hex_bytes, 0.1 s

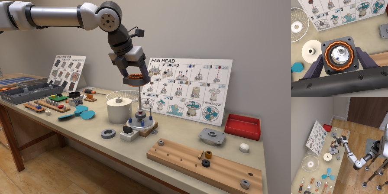R -37 119 576, 27 86 42, 84 0 -54, 80. Base. Camera 1140, -1 32 95, 100 3 0

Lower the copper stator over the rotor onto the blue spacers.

7F17FB88D8008008005D6800800800
